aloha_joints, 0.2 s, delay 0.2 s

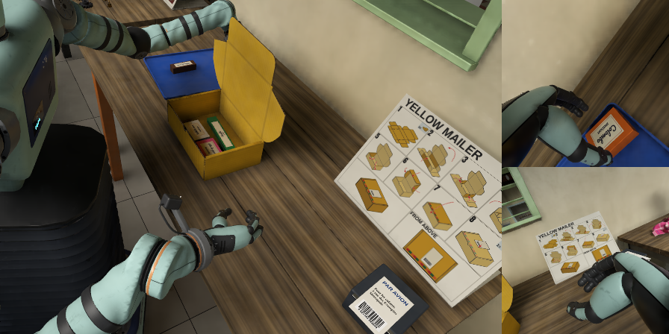R joints 10 51 8 127 83 -56 82, 477 -235 223, 23 88 -42, 97 -26 0, 26, tips 13 20 104, 18 58 105, 4 59 105. L joints 38 45 16 64 58 -84 19, 590 551 74, 0 0 -100, -97 -24 0, 62, tips 13 -1 105, 18 -76 105, 3 -77 106. Torso joints 219. Base. Camera 385 -657 776, 16 69 -70, 99 -11 12
[0.668, 0.780, 0.284, 1.125, 1.018, -1.465, 0.334, 0.77, 0.013, -0.001, 0.105, 0.018, -0.076, 0.105, 0.003, -0.077, 0.106, 0.169, 0.894, 0.142, 2.216, 1.448, -0.984, 1.440, 0.32, 0.013, 0.020, 0.104, 0.018, 0.058, 0.105, 0.004, 0.059, 0.105, 0.219, 0.000, 0.000, 0.000]

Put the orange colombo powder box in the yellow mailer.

[0.668, 0.774, 0.278, 1.108, 1.007, -1.441, 0.322, 0.77, 0.012, -0.002, 0.105, 0.018, -0.076, 0.105, 0.003, -0.077, 0.106, 0.169, 0.894, 0.142, 2.216, 1.448, -0.983, 1.439, 0.32, 0.013, 0.021, 0.104, 0.018, 0.058, 0.105, 0.004, 0.059, 0.105, 0.219, 0.000, 0.000, 0.000]
